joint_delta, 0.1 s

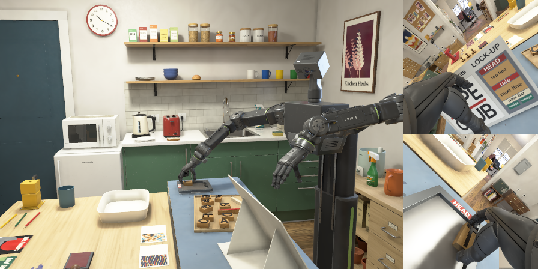R joints 66 70 -97 83 52 -31 52, 542 -458 31, 0 0 -100, 98 -21 0, 58, tips 12 4 105, 20 74 105, 5 75 105, -8 34 55, -18 33 50. L joints -20 108 14 106 88 -45 29, 511 415 271, 0 0 -100, -100 0 0, 81, tips 13 10 103, 18 -89 104, 3 -90 105, -11 -90 102, -24 -88 86. Torso joints 811. Base. Camera 1171 1290 610, -38 -91 -16, -92 38 -1

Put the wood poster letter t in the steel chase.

R499497500495501502499492t500505500i500495500m500495500r500500500l500500499 B500500500
